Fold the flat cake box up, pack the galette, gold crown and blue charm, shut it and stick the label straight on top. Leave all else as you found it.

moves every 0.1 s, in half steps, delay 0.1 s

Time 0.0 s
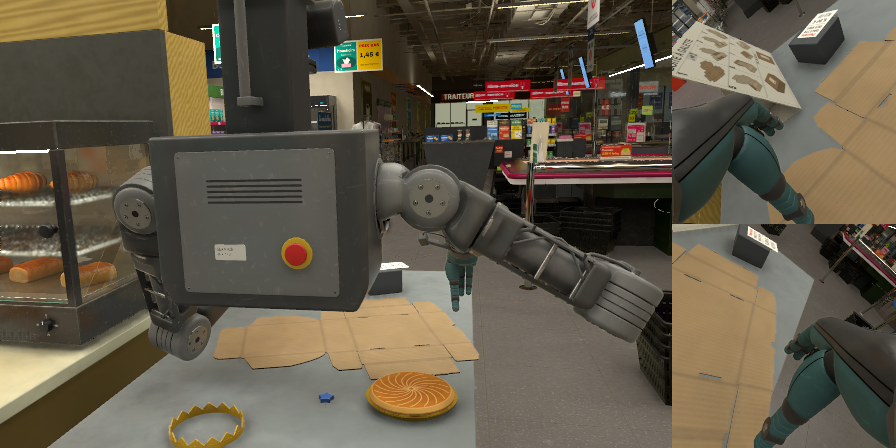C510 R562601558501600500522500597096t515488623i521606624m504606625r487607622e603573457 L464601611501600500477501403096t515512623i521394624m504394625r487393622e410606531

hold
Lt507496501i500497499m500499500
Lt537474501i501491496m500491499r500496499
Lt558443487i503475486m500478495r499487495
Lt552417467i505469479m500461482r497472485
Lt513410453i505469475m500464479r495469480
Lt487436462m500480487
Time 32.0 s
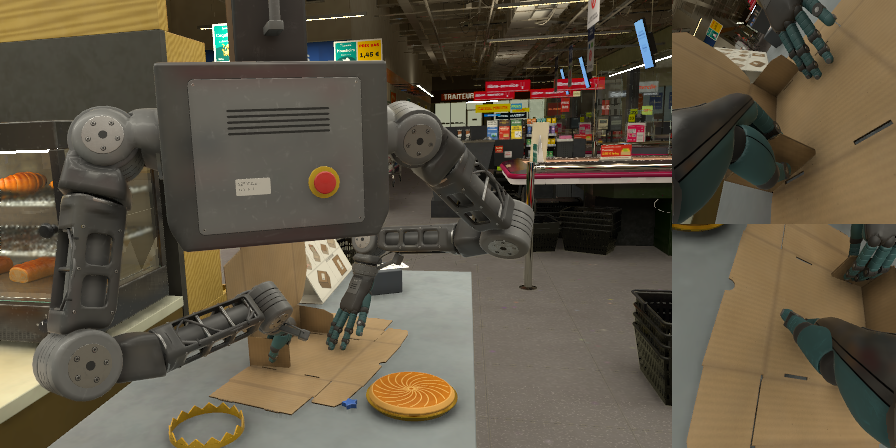C510 R512627580525594523431534436028t556604574i526640601m500654601r483645598e583558533 L460626541473592528473521406000t509461622i521449624m504448626r488444621e401583440

Rm500494507 Li499506498m500509496
Rm500494507
Rm501493507 L498508493498496499500
R501508496m502493508 L498502493498488499500
R501506496506504492500 L494496501498488499500
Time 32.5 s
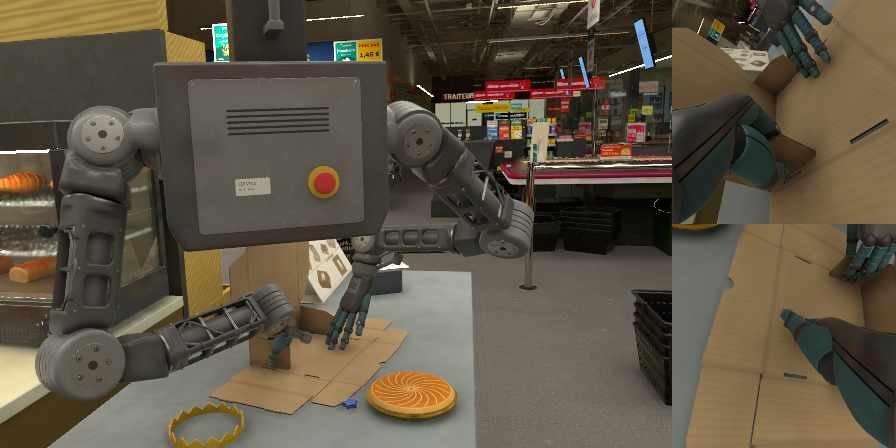C510 R512627580524594523430534437028t556604574i526641601m502654601r483645598e583558533 L460626541473592528475521406000t509461623i521449625m503447626r488444621e401583440

R504504495504512491500m502493507 L487496520497504500500
R504506495503518492500 L479500535499520502500
R506506495503520492500 L476504539499526502500
R514506491503520492500m501493507 L478504536500528500500
R524506488503520492500m501493508 L484506535500528500500t504486495
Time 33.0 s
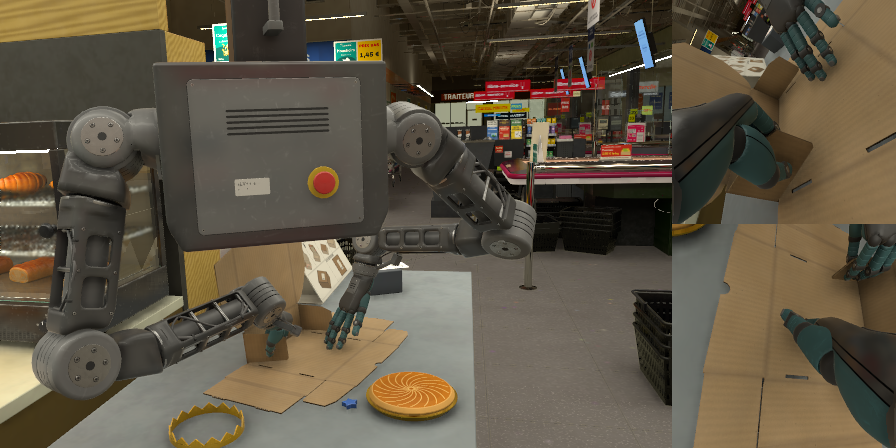C510 R512627578528594520423535446028t556604574i526641601m503654601r483645598e583558531 L458624548476592530465521409000t511461623i521447626m503449626r488445621e398584444

R527506487502520494500m502492508 L488506536499528502500
R528506486502520494500m503492509 L493508537499530502500
R526506485502520494500m504492509 L495508536500530500500
R528506483502518494500 L499508534500528500500
R529506481502518494500m505491509 L502508534499528502500
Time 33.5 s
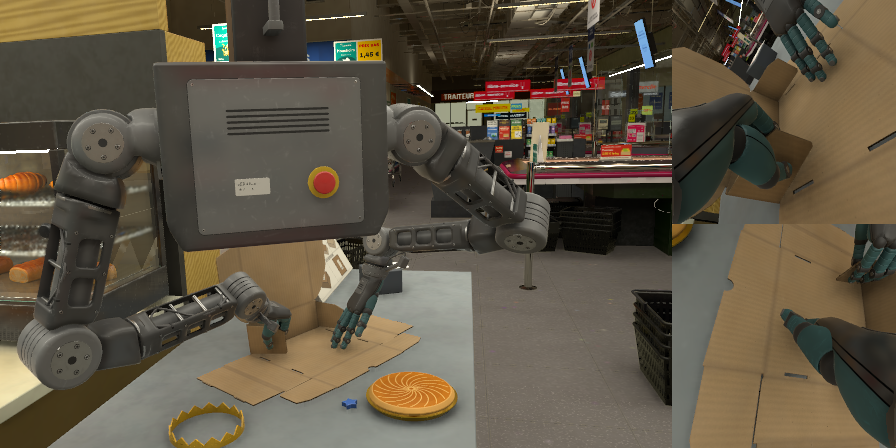C510 R517627575532594515414535462029t556604574i526641601m502654601r483645598e589554527 L457624557485592536443521421000t511461623i521446626m503449626r488445621e386584456

R530506480500518493500 L505508536499530502500t503487495i499509497
R525506479500518493500m504491510 L505506536498530499500
R527506477500520493500m505491509 L505506536500528500500
R525508476500520493500 L507508535499528502500
R526508475499518494500m504491509 L511508533499530502500t502487496
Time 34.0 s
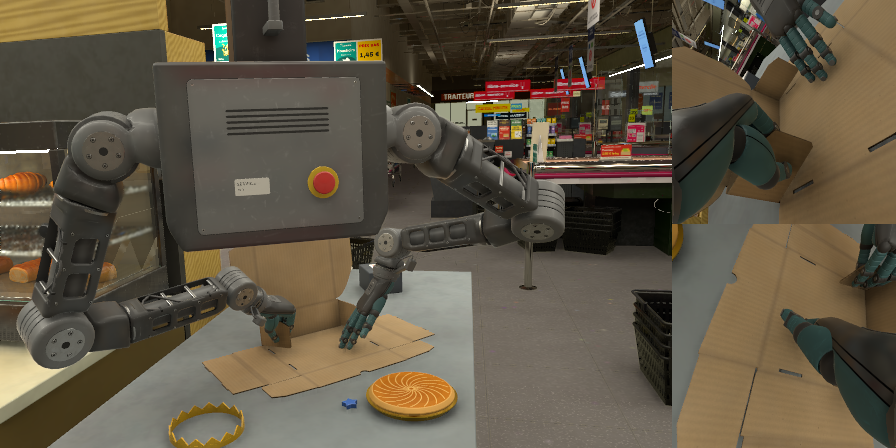C510 R523626570534594509409535478028t556604574i526641601m504654601r483645598e595547523 L460624566494592538424521438000t511461623i521447626m503449626r488445621e377582472

R525506473499518494500 L509506534500530500500
R523506472499518492500 L512506534500528500500
R521506471499518492500m504491510 L513506532499528502500
R521508471498518493500 L516506532499528502500
R520508470498518493500 L517506530498528499500t502486495i500508497m501509495e485460581
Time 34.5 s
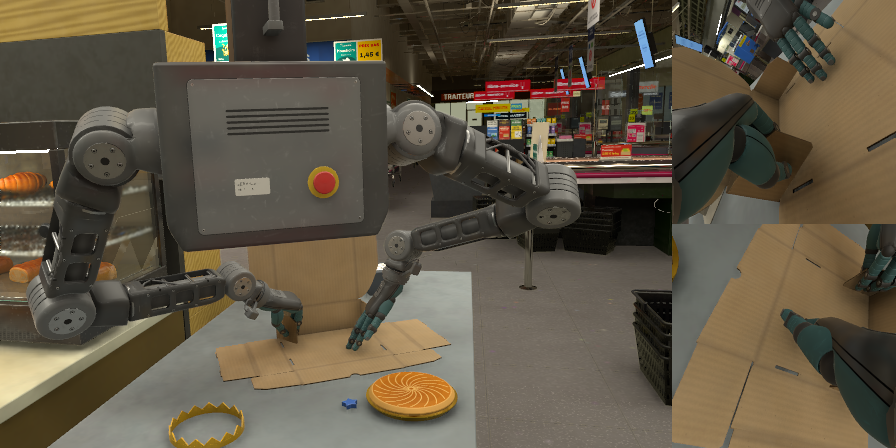C510 R527627563535594502406535496029t556604574i526641601m504654601r483645598e601538519 L466624574505592538410520462000t510461623i521447626m503449626r488445621e370574494

R520506470498518493500m504492509 L519508529498530499500e489454582
R516506472499516492500m504492508 L514506528500524500500e497460568
Rm504492508 L505506516500514500500
Rm504491509 Lt501486495
L494508501499500502500
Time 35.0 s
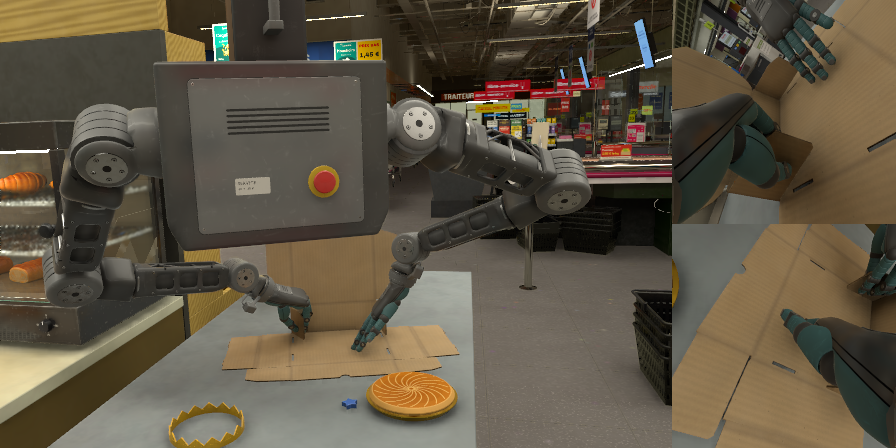C510 R529627559535594498407535507028t556604574i526641601m504654601r483645598e603533518 L470624579512592537405521478000t510461623i522447626m503449626r488445621e369566507

Rm504490509
hold
Rm504490510
L495502504497496500500
Rm505489511 L495492506487488500500
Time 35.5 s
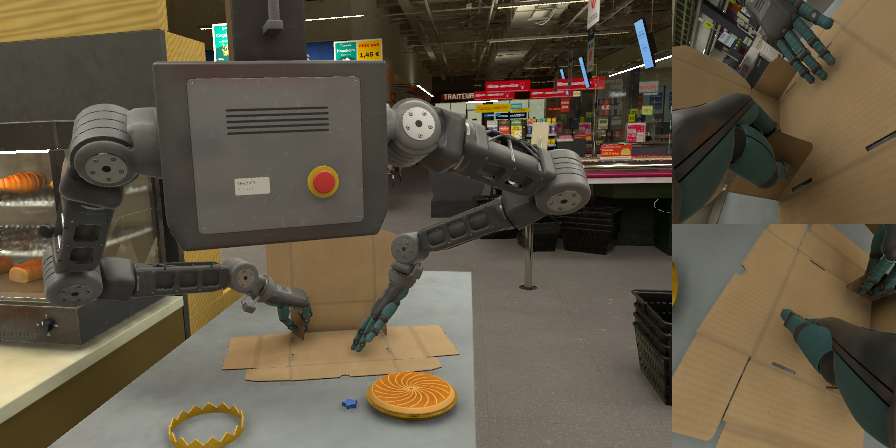C510 R529627559535594498407535507028t556604574i526641600m504654601r483645598e603533518 L470624579512592537405521478000t510461623i522447626m503449626r488445621e369567507

Rm505490510 L493484510477482501500
L491482516471486499500t501486495i499506498
L488482516468492499500i499504498m502511494
R508508493m503490510 L485482521467496498500
L487484520470498497500
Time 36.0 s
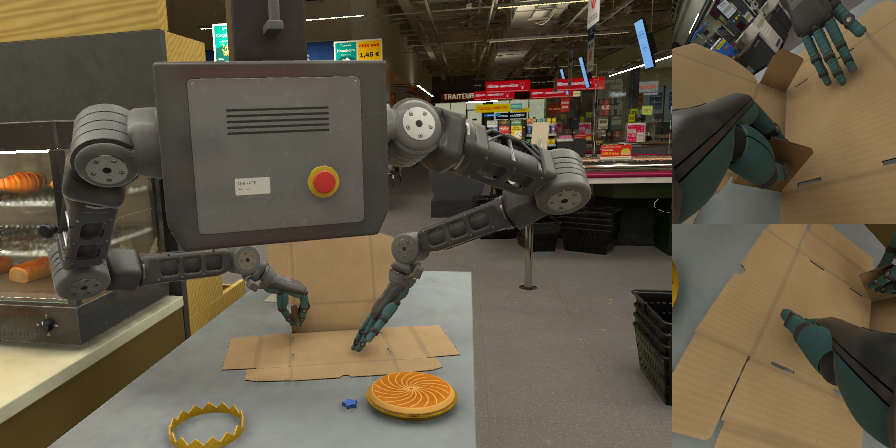C510 R529626559535594498406535507028t556604574i526641600m505653602r483645598e603533518 L468620581509598515408514464000t508461623i521450625m503447627r488443622e371565511

L492490511481498498500i500502500m501511494r500504498
hold
L500502497500500500500
hold
Rm502491509
